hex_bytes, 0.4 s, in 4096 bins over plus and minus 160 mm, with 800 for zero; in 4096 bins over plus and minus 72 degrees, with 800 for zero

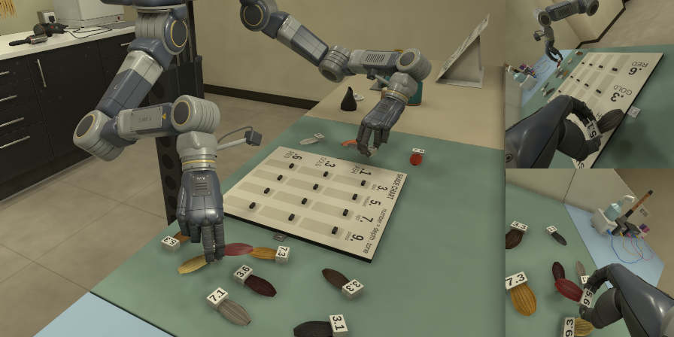R -78 454 546, -1 100 0, 13 0 -99, 27, tips 15 26 124, 24 68 125, 7 68 125, -10 41 57, -22 41 51. L 310 454 937, 0 100 1, 79 -1 61, 27, tips 16 -25 124, 23 -67 125, 6 -66 126, -10 -41 57, -22 -41 52. Base. Camera 524, -1 48 88, 100 2 0

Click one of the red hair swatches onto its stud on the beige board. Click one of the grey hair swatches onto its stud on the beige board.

D2452B8017FC7FF3DBE0B8008008008008008008008008007FB8097F38008008006604AF7FC8058046F0E058008008008008008008008008008057EA7F9800800800800800800
